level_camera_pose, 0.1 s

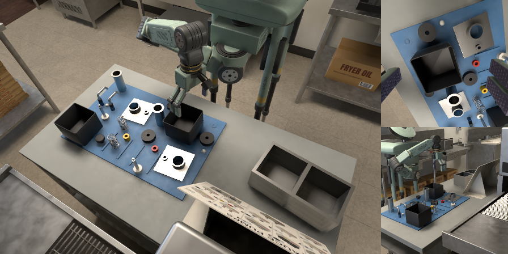R -33 648 567, -5 99 -9, -73 -10 -68, 120. Base. Camera 1774, -4 81 59, 100 5 0
R492662392495599491427490432120 B500500500

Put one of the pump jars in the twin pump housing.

R491665394495600493430492429120
